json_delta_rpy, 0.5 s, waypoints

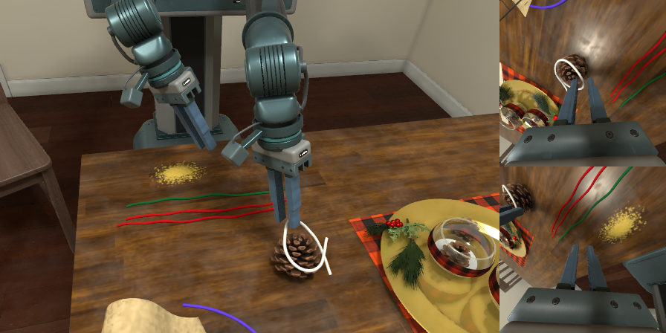R 702 -81 90, 20 42 -89, -74 -53 -41, 16. L 889 18 73, 25 15 -96, -82 -50 -29, 18. Camera 1261 -184 542, -71 25 -66, 26 96 8

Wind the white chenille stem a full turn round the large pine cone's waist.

{"right": {"position": {"x": 0.1, "y": 0.4, "z": 0.0}, "rotation": {"roll": -0.1, "pitch": 0.0, "yaw": 0.0}}, "left": {"position": {"x": 1.6, "y": 3.3, "z": -6.6}, "rotation": {"roll": -4.3, "pitch": 5.1, "yaw": -0.5}}}
